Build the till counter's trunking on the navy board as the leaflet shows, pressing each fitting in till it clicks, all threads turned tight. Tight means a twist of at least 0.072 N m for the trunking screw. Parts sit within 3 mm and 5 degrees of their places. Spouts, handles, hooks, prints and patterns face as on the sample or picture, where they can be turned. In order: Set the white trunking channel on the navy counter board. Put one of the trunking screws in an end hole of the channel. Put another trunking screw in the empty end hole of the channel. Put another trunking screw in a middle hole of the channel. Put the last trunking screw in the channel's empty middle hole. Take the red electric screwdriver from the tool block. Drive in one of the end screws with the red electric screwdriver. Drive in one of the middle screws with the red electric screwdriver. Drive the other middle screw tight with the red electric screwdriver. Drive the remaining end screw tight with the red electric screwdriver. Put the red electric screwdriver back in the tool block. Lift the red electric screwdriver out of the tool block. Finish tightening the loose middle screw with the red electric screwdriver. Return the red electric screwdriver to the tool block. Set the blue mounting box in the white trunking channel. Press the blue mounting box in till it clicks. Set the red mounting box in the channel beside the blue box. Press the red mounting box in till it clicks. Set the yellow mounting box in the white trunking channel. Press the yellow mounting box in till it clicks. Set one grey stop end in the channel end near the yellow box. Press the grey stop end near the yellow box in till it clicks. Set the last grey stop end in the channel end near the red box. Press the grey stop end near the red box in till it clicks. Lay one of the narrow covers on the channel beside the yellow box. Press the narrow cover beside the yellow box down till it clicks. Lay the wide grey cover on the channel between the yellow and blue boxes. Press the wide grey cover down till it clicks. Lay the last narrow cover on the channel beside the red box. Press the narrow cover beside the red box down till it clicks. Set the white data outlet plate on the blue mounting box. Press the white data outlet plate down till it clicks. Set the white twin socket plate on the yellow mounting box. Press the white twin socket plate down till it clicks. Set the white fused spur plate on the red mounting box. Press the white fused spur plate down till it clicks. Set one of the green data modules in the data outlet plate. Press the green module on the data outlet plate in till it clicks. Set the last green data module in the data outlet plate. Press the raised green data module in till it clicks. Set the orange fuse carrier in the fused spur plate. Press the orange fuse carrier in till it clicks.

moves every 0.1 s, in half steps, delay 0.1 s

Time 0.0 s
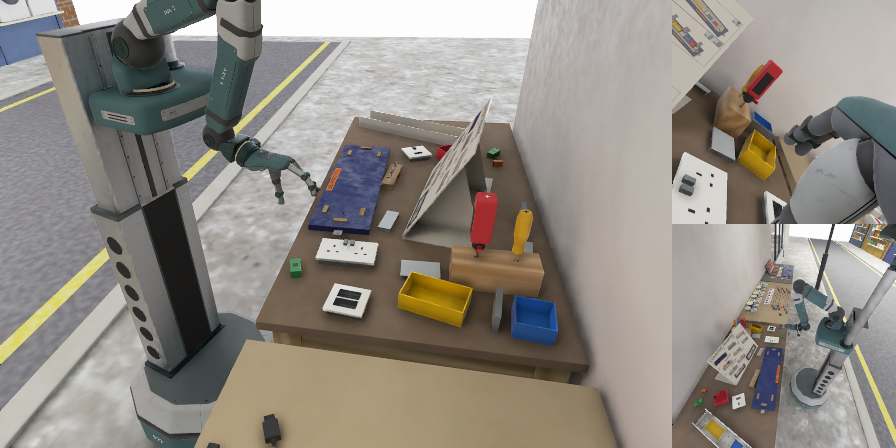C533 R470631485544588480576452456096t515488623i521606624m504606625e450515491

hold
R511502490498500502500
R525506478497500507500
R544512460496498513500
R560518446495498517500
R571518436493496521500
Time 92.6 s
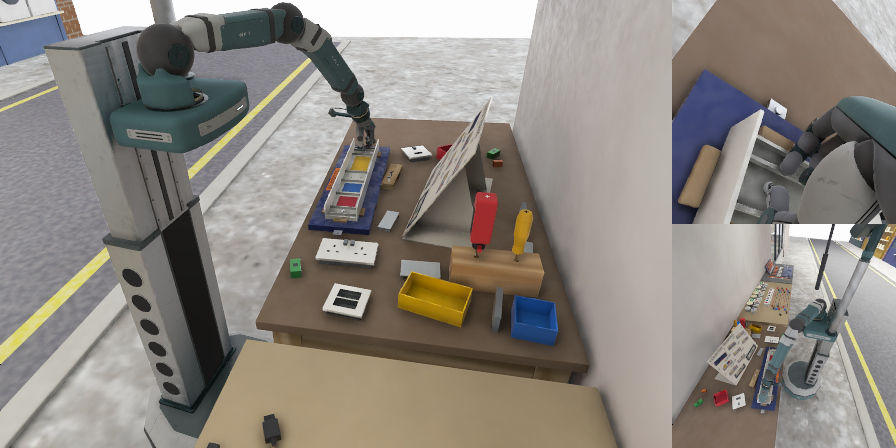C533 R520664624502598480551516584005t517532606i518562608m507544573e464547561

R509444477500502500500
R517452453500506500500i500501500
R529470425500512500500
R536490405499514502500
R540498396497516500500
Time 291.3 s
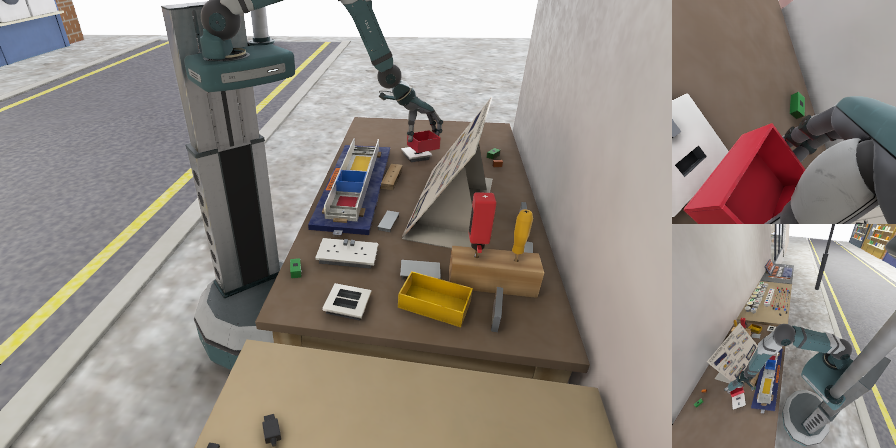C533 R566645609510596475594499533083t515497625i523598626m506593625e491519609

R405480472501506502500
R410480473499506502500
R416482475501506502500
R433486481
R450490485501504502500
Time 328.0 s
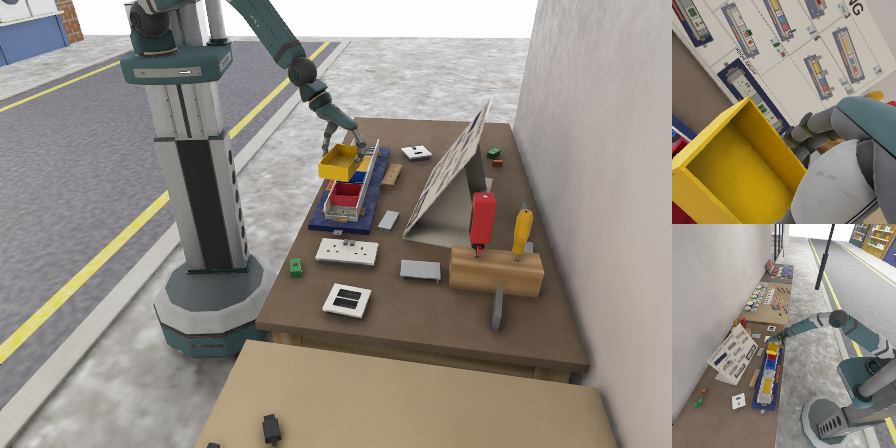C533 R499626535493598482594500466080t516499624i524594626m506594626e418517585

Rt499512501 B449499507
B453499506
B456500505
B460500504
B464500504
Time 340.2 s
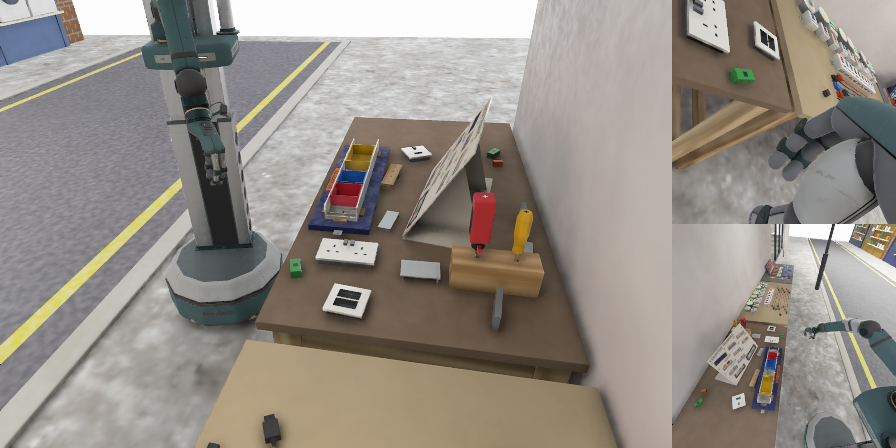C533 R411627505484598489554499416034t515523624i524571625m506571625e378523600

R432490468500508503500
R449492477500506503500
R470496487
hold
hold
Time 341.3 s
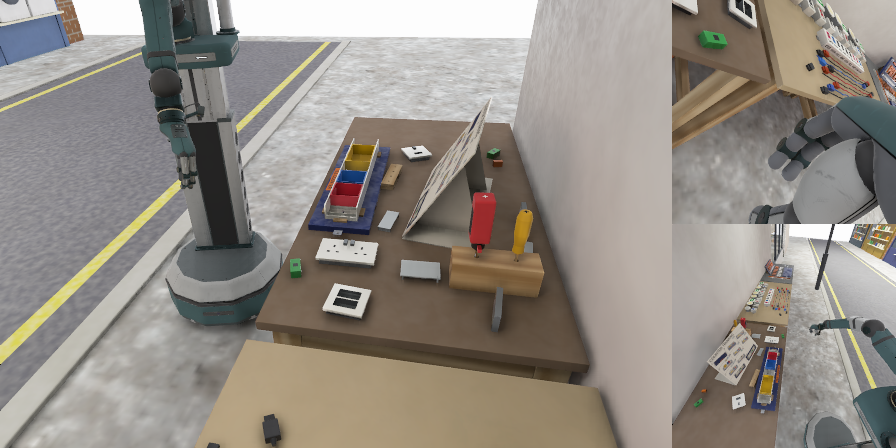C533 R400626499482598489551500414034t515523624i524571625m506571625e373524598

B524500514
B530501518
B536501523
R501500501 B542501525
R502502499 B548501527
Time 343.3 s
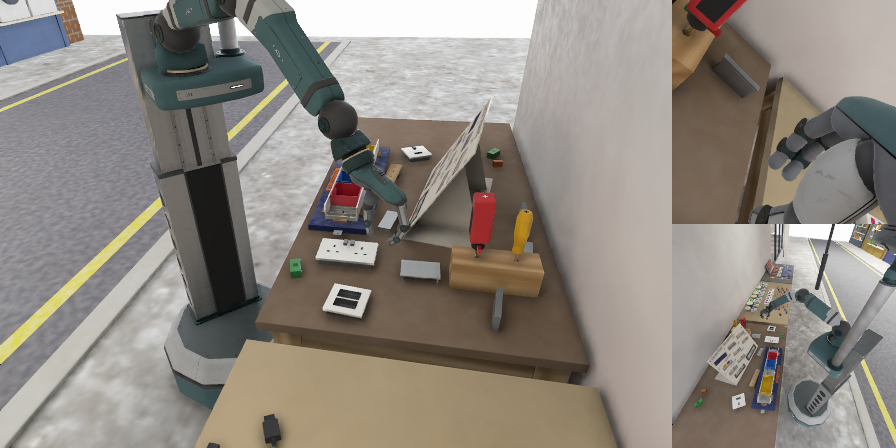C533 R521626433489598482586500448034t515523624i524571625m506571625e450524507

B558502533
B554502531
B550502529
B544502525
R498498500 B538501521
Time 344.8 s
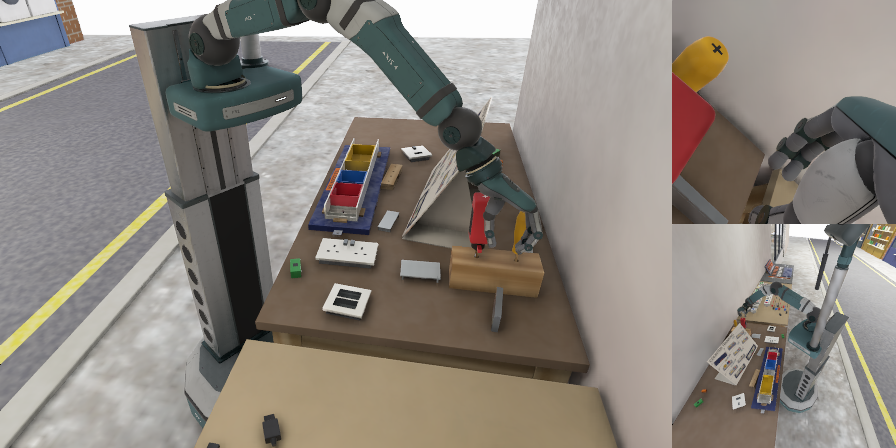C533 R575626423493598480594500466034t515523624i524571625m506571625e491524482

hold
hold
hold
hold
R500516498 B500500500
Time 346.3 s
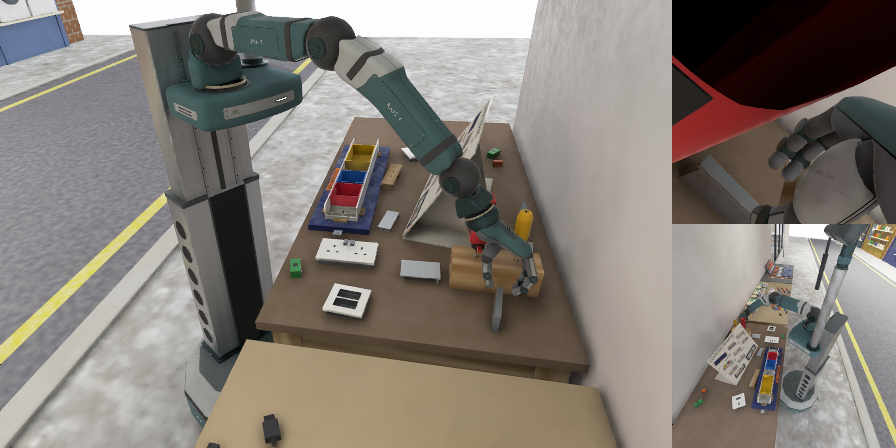C533 R576649420492598481593500464034t515523624i524571625m506571625e494545479

hold
R500516502
R500534504498498500500
R502546504
R500548504
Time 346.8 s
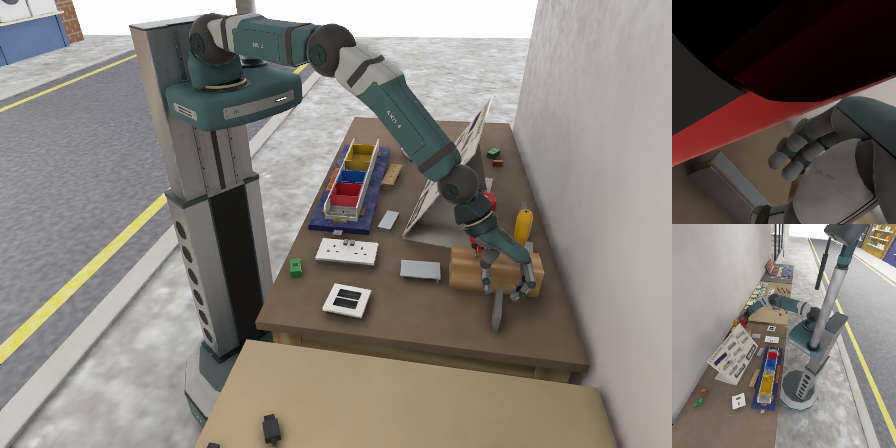C533 R576653420493598480594500465034t515523624i524571625m506571625e494548479

R500540502
R500528500
R500514500
hold
hold
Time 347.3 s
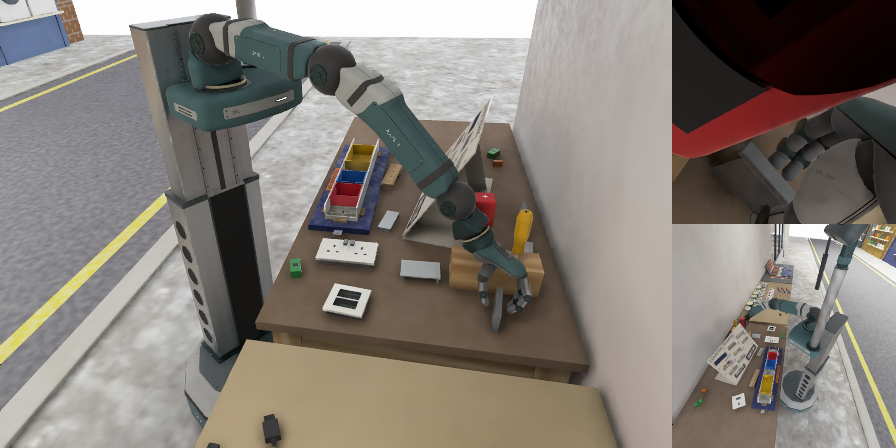C533 R576661421493598480594500465034t515523624i524571625m506571625e494557479

hold
Rt500505500i500495500m500495500
hold
Rt500505500i500495500m500495500
Rt500505500i500495500m500495500
Ri500495500m500495500
Rt500504500i500495500m500495500
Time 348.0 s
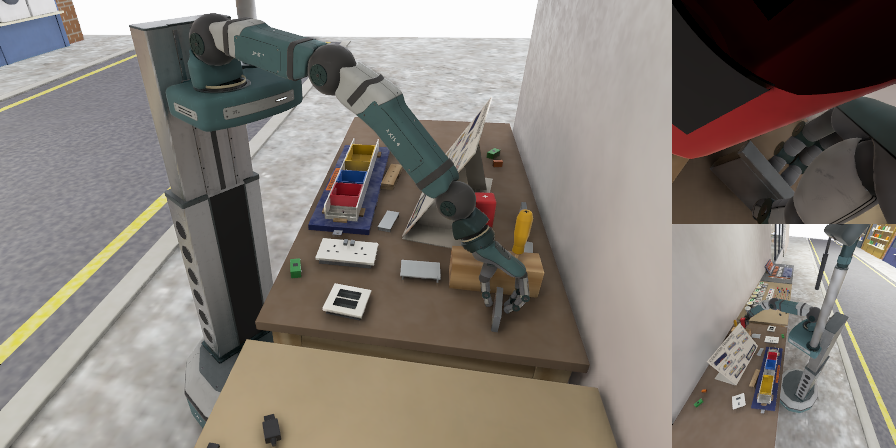C533 R576661420493598480594500465020t516529624i524564625m506564625e494557479

Rt500504500i500495500m500495500
Rt500504500i500495500m500495500
Rt499505500i500495500m500495500
Rt499501500i500499500m500499500
Rt500505498i499498499m500499499
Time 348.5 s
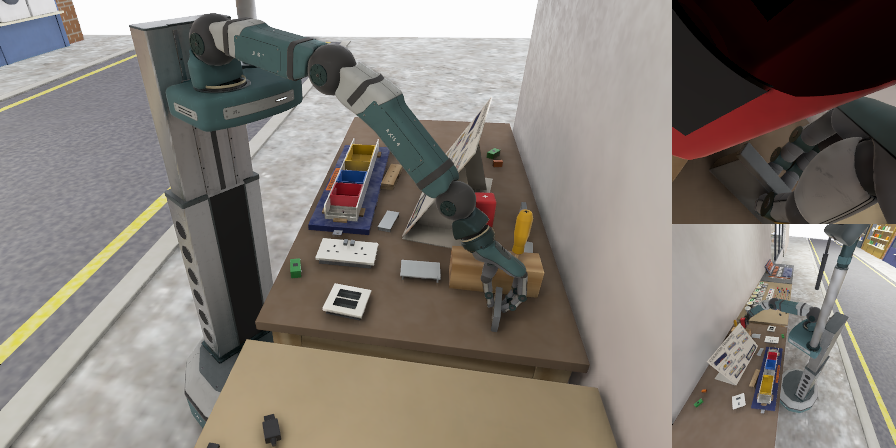C533 R576661420493598480594500465010t515533625i524558626m506558626e494557479

Rt501509497i499497498m500497498
hold
Ri499495499m500496498
hold
hold
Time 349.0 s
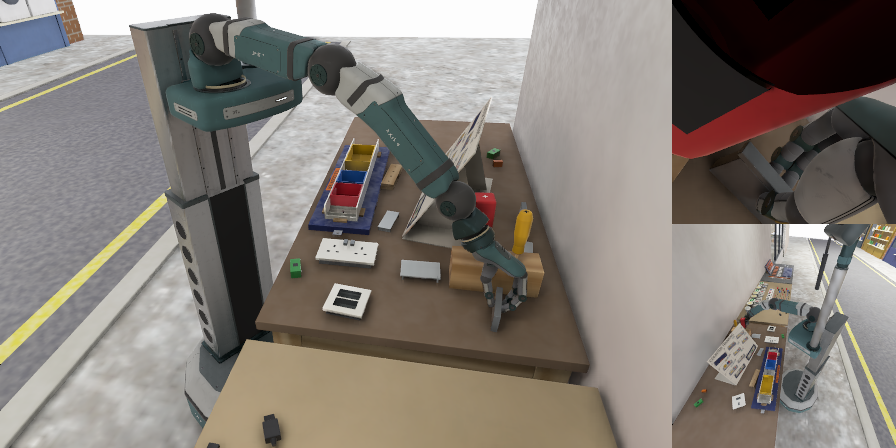C533 R576661420493598480594500465009t515534624i524558626m507558625e494557479

hold
R500482500
R500464500
R500452500
R498454500
R500470500
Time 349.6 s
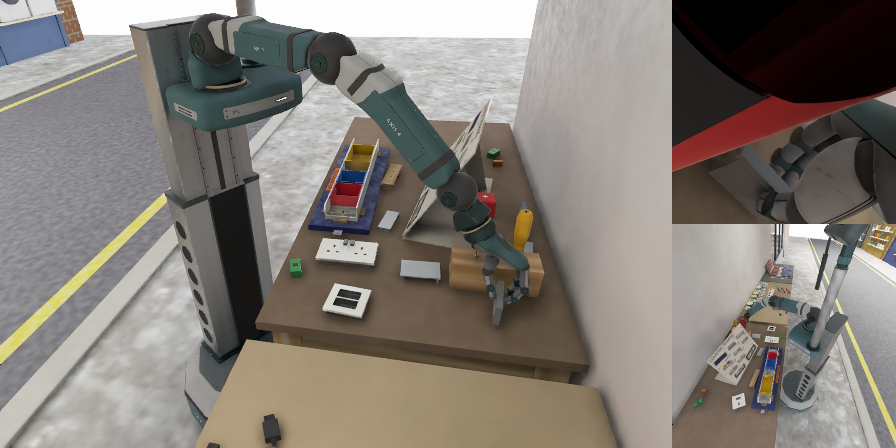C533 R576655421493598480594500465009t515534624i523558626m507558625e494550479

hold
R500500500
hold
R500496500
R500476500
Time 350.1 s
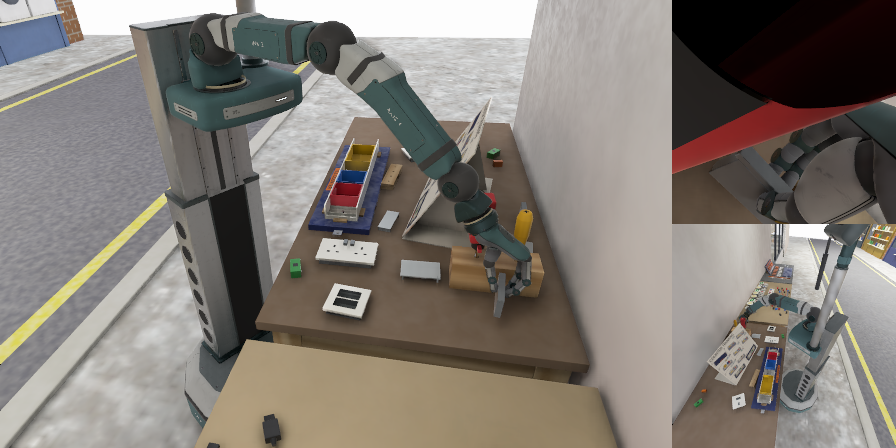C533 R576651421493598480594500465009t515534624i523558626m507558625e494547479

R496456502
R475444516
R453446534
R434464548
R421486559
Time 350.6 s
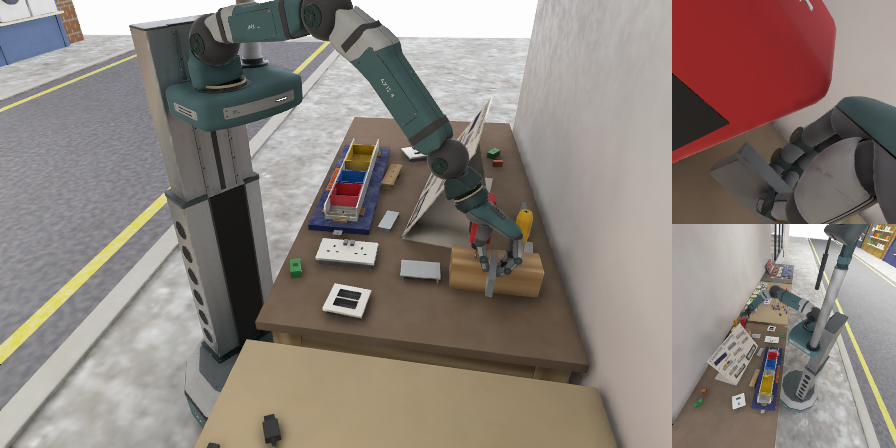C533 R570640425493598479594499465009t515534624i523558626m507558625e493531480

R419498565
R422500571500498502500
R430502578500496502500
R441502585502494502500
R451502590502492502500
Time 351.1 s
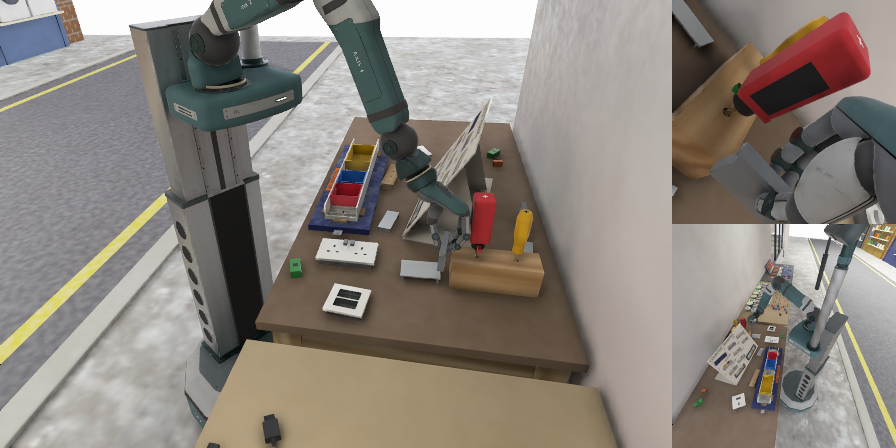C533 R549639444494598479595499468009t515534624i523558626m507558625e488512486

R456500594502490500500
R458500598502488500500
R460500598502488500500
R460502598502486500500
R460502598500484500500
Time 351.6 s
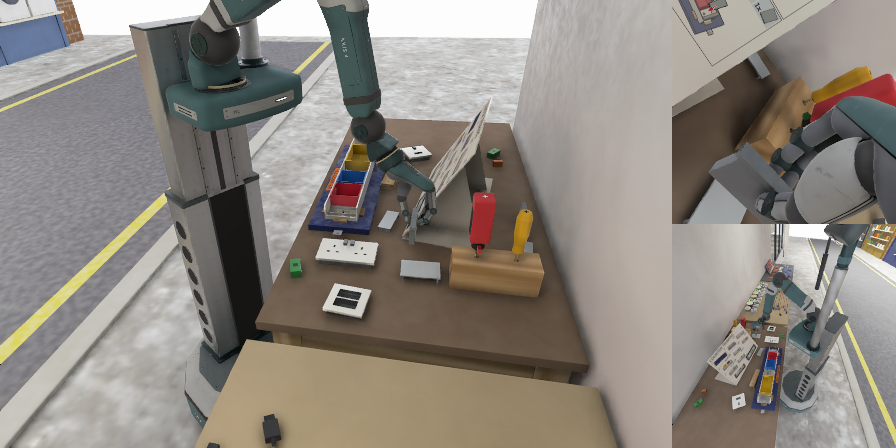C533 R538639470496598480597499477009t515534624i523558626m507558625e488503495

R460502598502484502500
R462502595502484502500
R465510589502484500500
R470522577502486500500
R482538548502490500500
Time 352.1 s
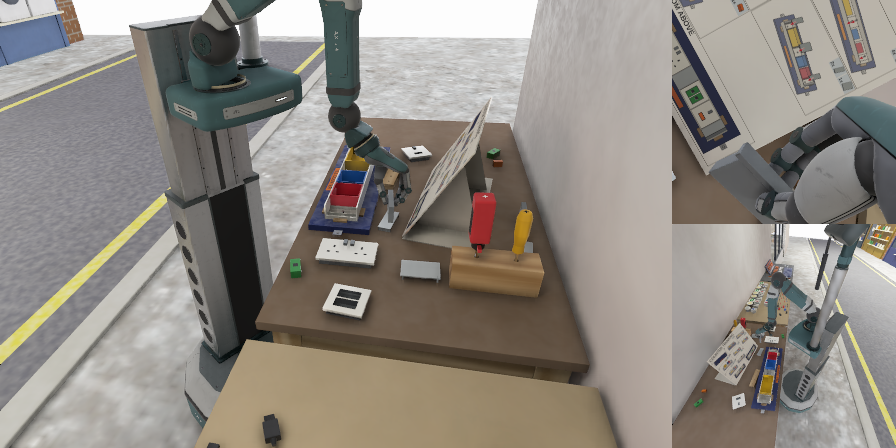C533 R527640494499598480600499492009t515534624i523558626m507558625e490500505

R494544521
R499530506
R500510502
hold
hold
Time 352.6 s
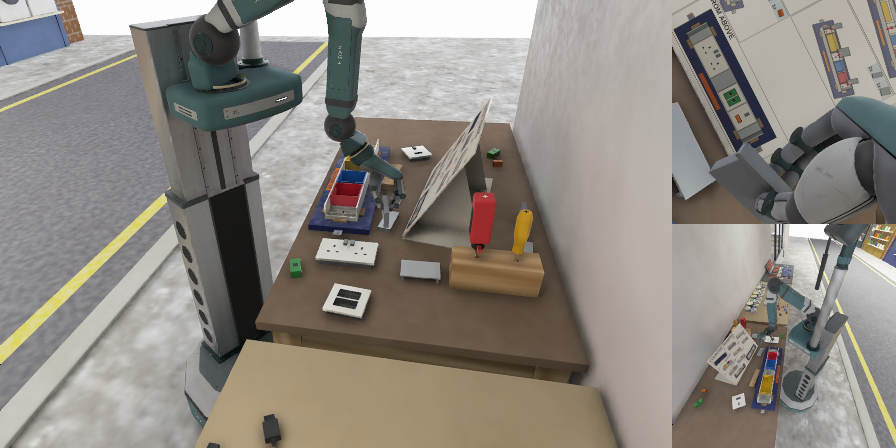C533 R526647498500598480600499495009t515534624i523558626m507558625e496507507

B500500501
B500500510
B500500526
B500500544
R500500502 B500500557
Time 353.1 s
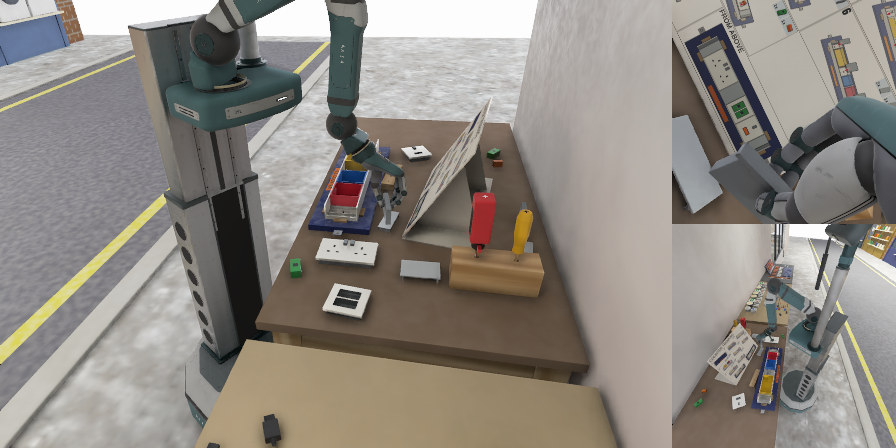C533 R528647504501598480600499500009t515534624i523558626m507558625e497507510

R500500502 B500500564
B500500564
Rt502508498 B500500558
B500500545
B500500528
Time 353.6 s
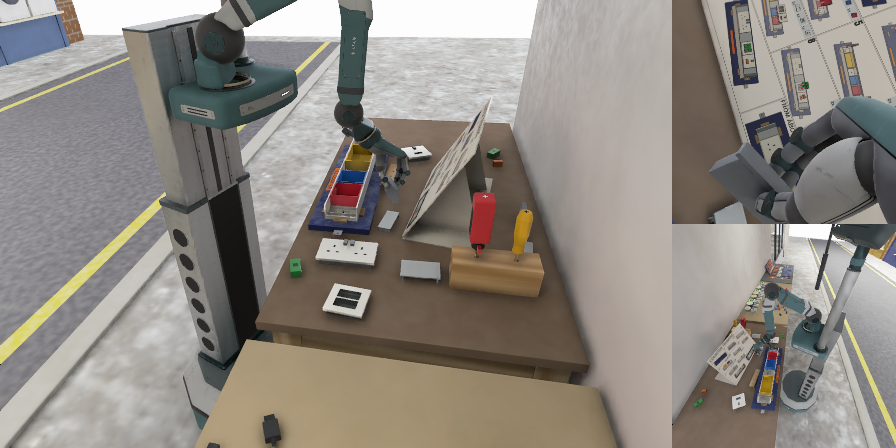C533 R533647530505598481598499522009t516534624i523558626m507558625e501507529

hold
R500500498
hold
hold
hold
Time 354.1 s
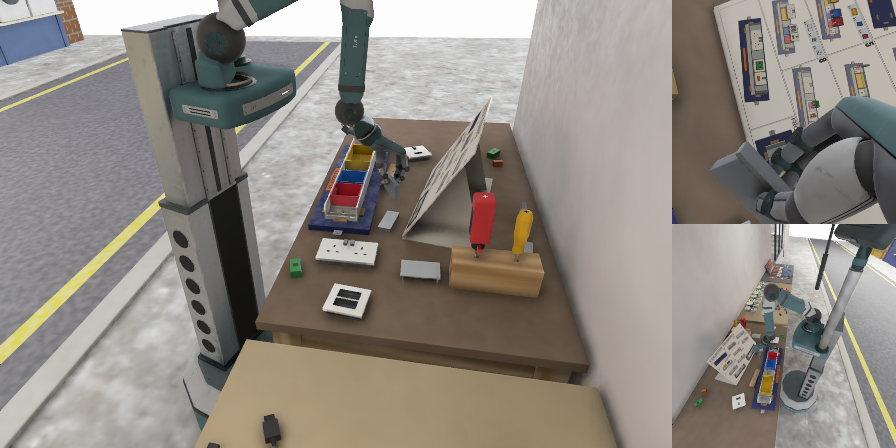C533 R533647534506598481597499525009t516534624i523558626m507558625e502507533

hold
B502500504
B505500513
B510500525
B515500536
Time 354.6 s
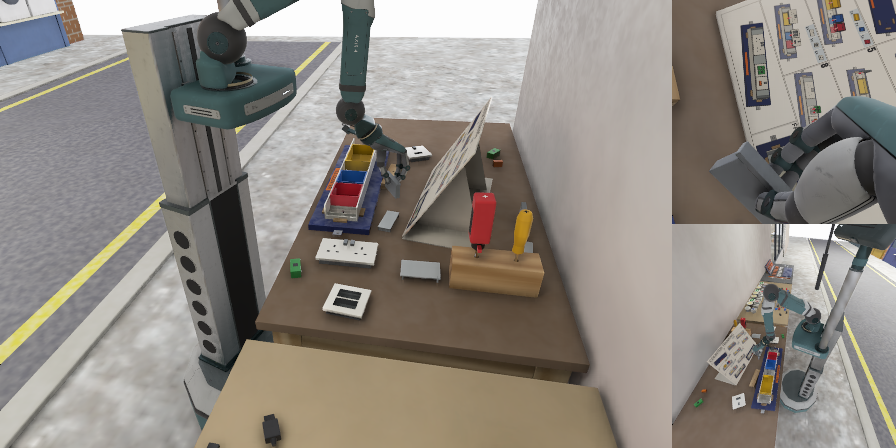C533 R534647536506598481596499527009t516534624i523558626m507558625e503507534

R502500501 B520501546
B524501556
R499500502 B527502563
B529502569
B531502573
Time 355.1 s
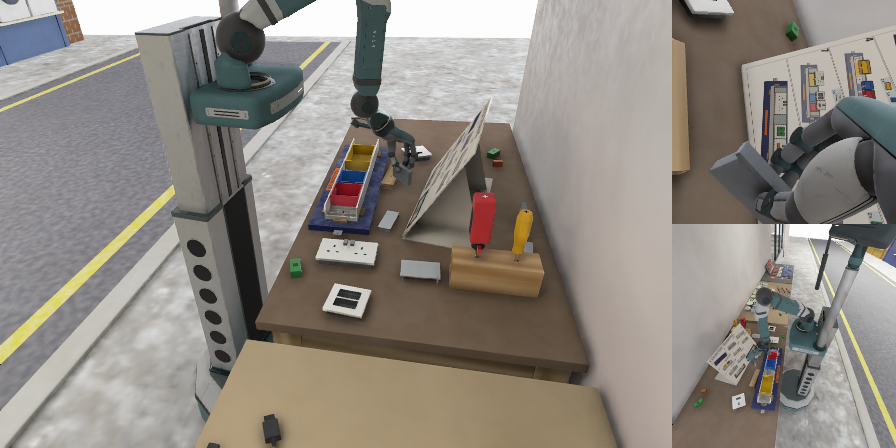C533 R544647555510598483589499546009t516534624i523558626m507558625e513507545

B532502576
B533503579
B533503579
B532502574
B530502570
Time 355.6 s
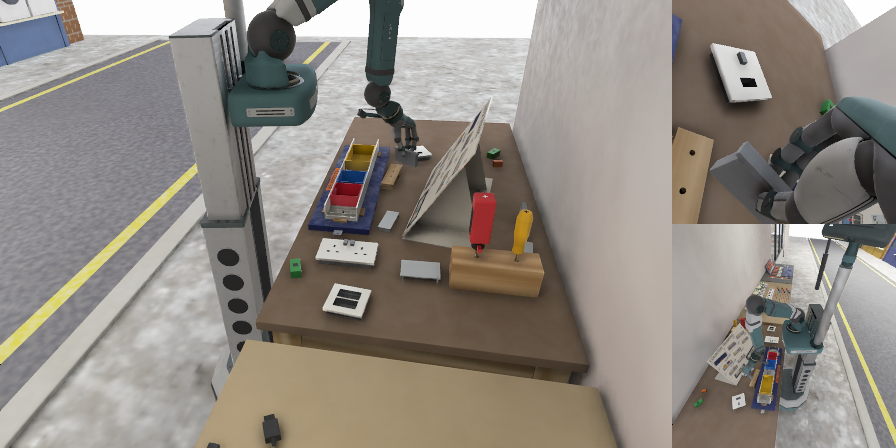C533 R551647585514598486572499570009t516534624i523558626m507558625e523507567

B528502567
B525502559
B521501549
B517501539
B512501530
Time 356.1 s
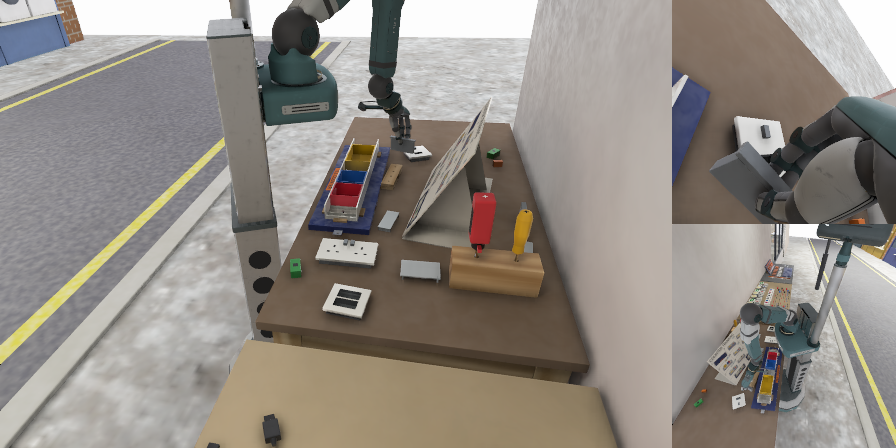C533 R550648609517598490555499584009t516534624i523558626m507558625e527507586

B507501519
R500500500 B503501508
R501500497
hold
hold
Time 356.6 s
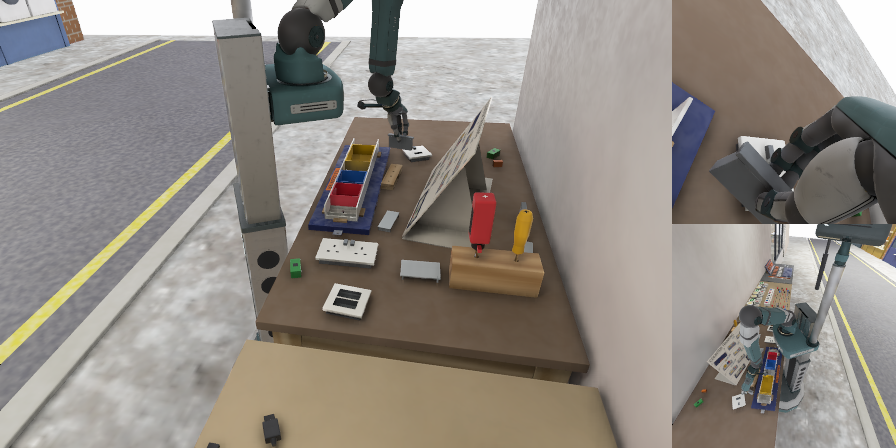C533 R549648613517598491551499586009t516534624i523558626m507558625e528507590

R498498501 B500500500
R493486504500498500500
R482474509500494500500
R458478524500488500500t500508498m499497499
R435486539501482502500
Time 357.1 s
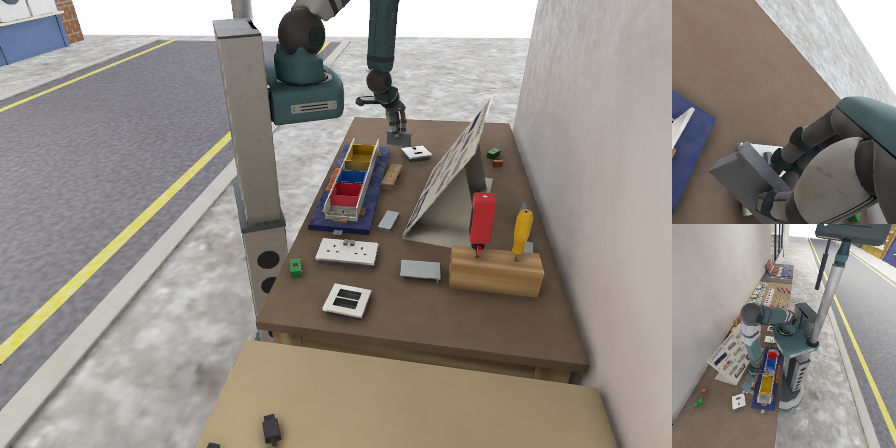C533 R547644615518598491548499588009t516534624i523558626m507558625e526505590

R421496548501478502500
R420498549500476500500
R425500543500476500500
R434500537501480502500
R447500531501484502500
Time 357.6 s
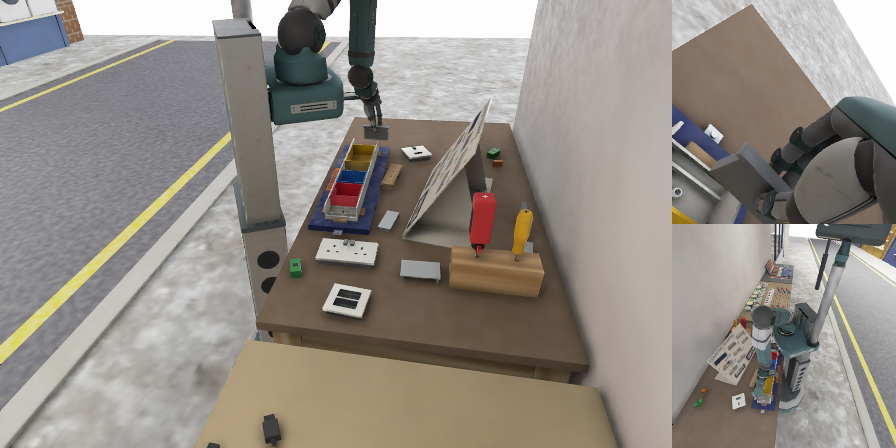C533 R527643626519598495529499596009t515534624i523558626m506558625e514503598

R459500526501488502500
R476500515
hold
hold
hold
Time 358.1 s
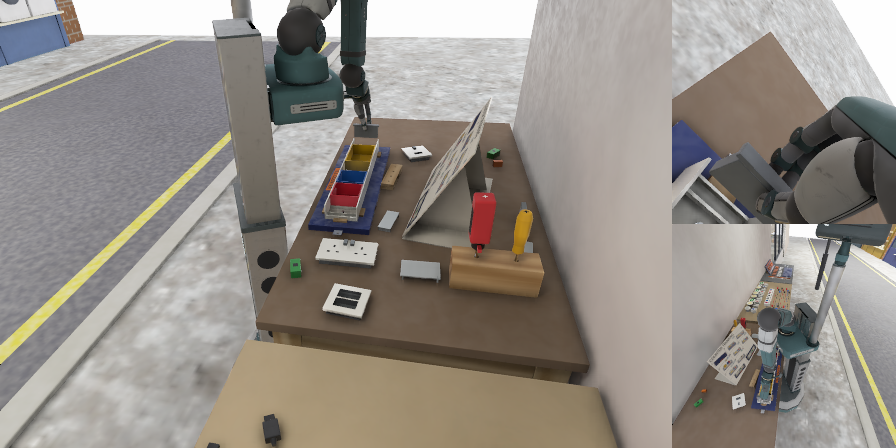C533 R521643630518598497523499597009t515534624i523558626m506558625e508503602

hold
hold
R499504498
R499508498502498499500
R500510500
R500510500
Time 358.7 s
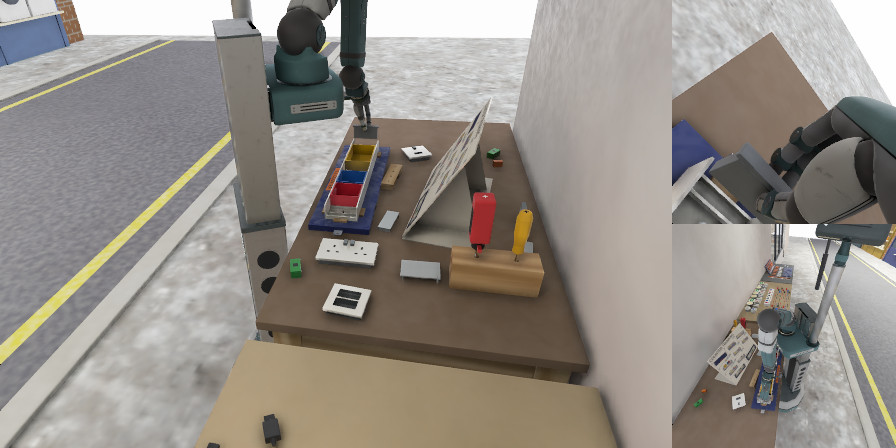C533 R520644630519598498522498598009t515534624i523558626m506558625e508504603

R499510498
R500510500
R500506500
hold
hold
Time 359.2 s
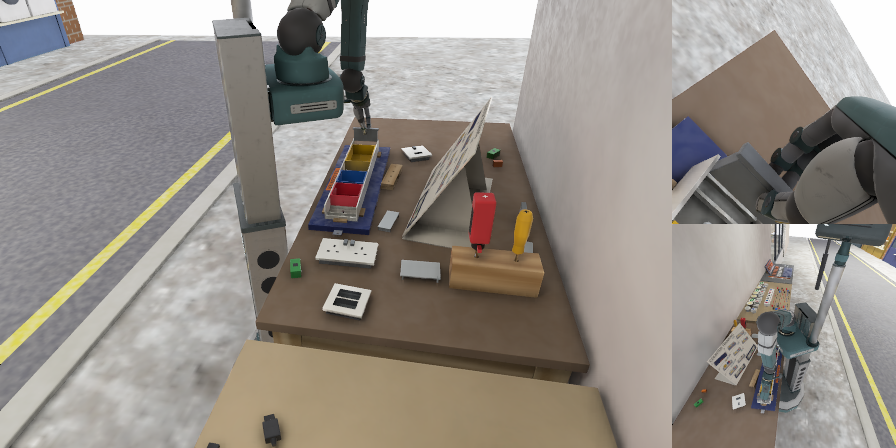C533 R520647631519598498522498598009t515534624i523558626m506558625e508507604

R500508500
R500518500
R500522500
R500522500
R500522500
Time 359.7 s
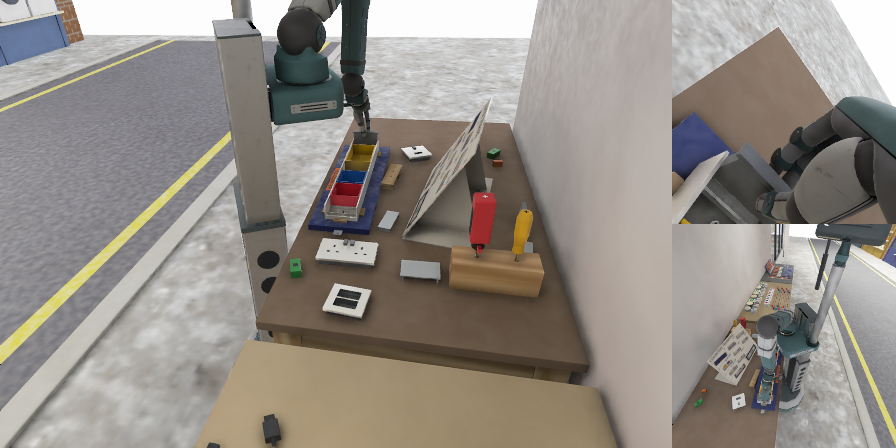C533 R520650631519598498522498598009t515534624i523558626m506558625e509510606

R500520500
R500518500
R502516499
R502510499
hold
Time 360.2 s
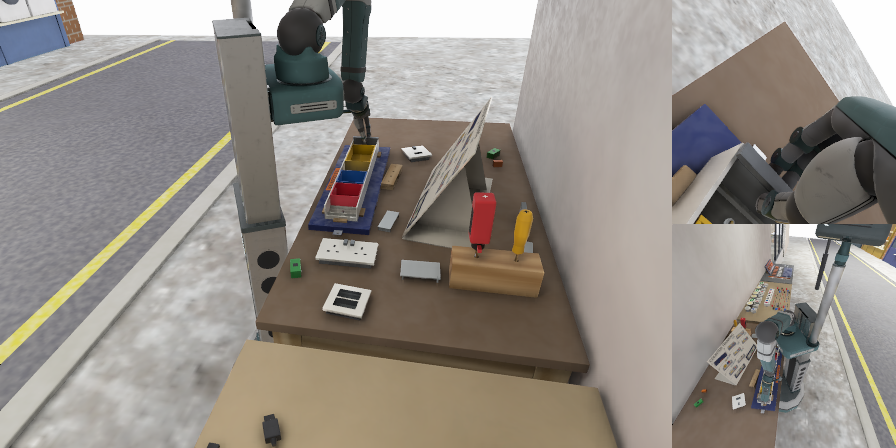C533 R520655631519598498522498598009t515534624i523558626m506558625e510515608

hold
R499500498t501506498i500496498m500498499
Rt500502500i500499500m500499500
Rt500499500i500501500m500501500
Rt500497500i499503500m500503500
R500500500t500495500i500505500m500505500
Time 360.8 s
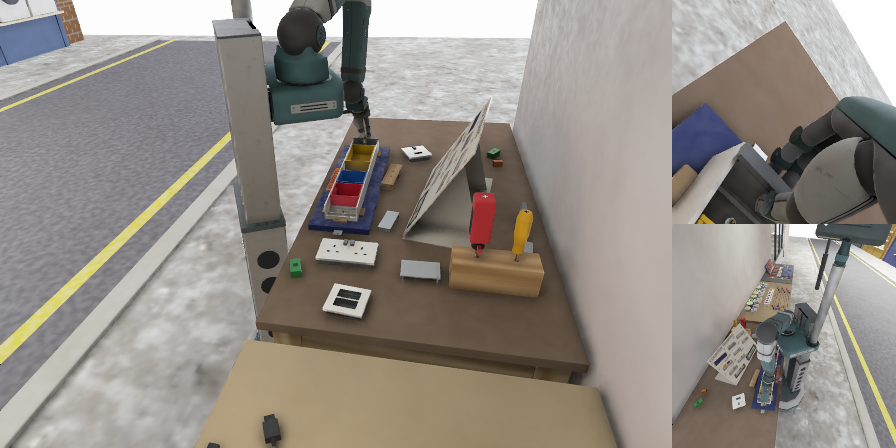C533 R520655631519598498522498598011t515533625i524558626m506559626e510516608

Rt500494500i500508500m500506500
Rt500497500i500505500
hold
hold
hold
R500488500
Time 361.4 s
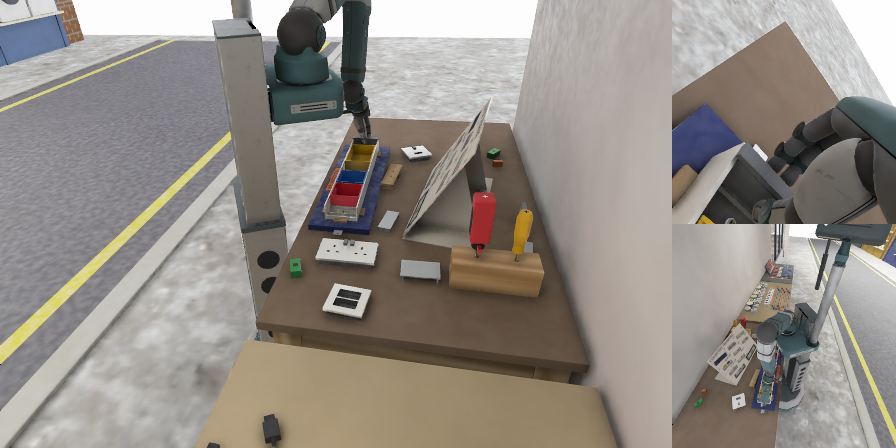C533 R520655631519598498522498598023t515528625i523566626m506566625e510516608

R500474500
R500464500
R502464499
R504478502500504504500
R507494507503510508500
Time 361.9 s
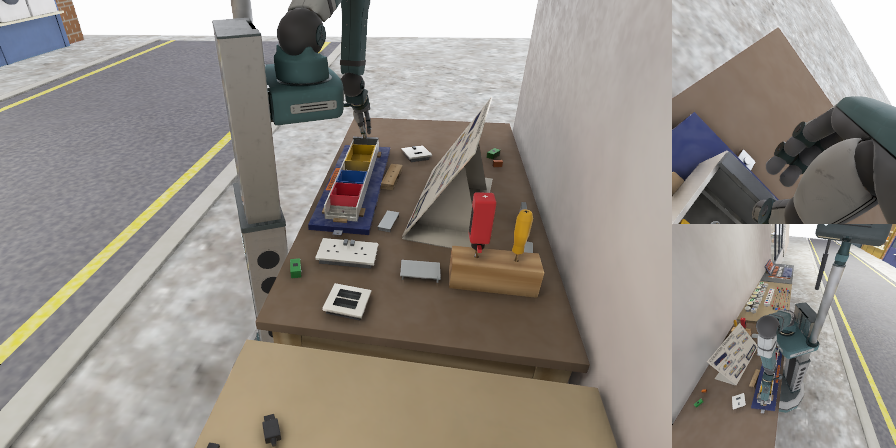C533 R520649631519598498522498598023t515528625i523566626m506566625e509509605

R509500511504514510500
R509500511504516510500
R508500509505516511500
R508502509505516511500
R511502510505516511500
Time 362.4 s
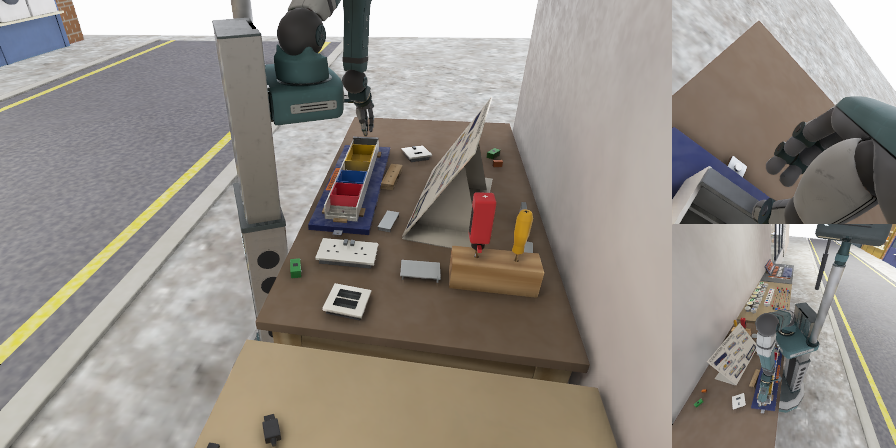C533 R522648633510599499534498594023t515528625i523566626m506566625e510508604

R511502510504516510500
R507506507503512508500
R503512505502508506500
R501514502
R500514500
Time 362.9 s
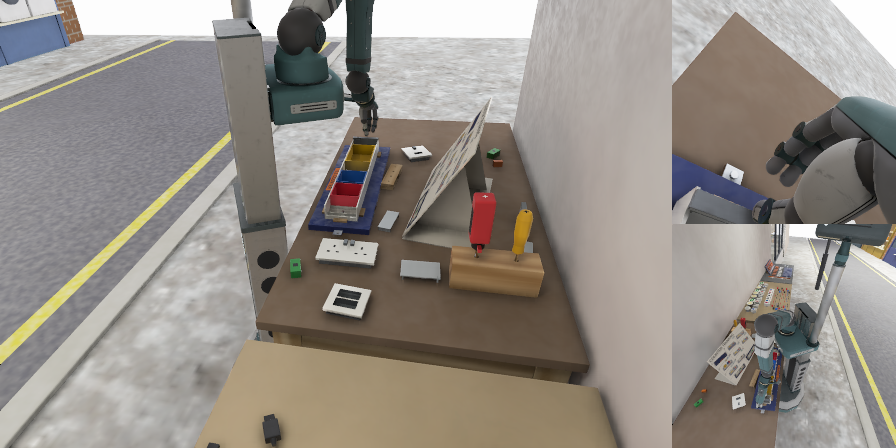C533 R523650636502600501546498589023t515528625i523566626m506566625e511510605

R501514497
R501520497t500499500
R499522498
R500526500t499496501
R502526499t500495502
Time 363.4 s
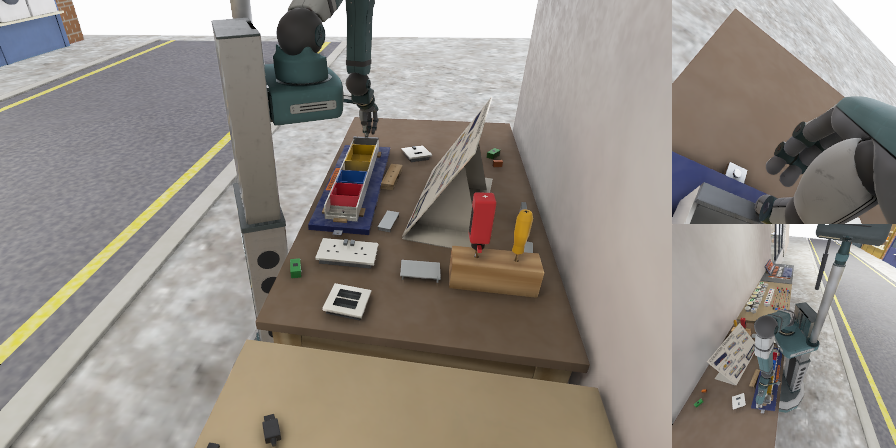C533 R523651635501600501546499589019t515532623i523566626m506566625e511511605

Rt500494503
hold
Rt500492503
hold
R502528499t500491503
R502530499t501490503
R502532499t501490502
Rt501489502
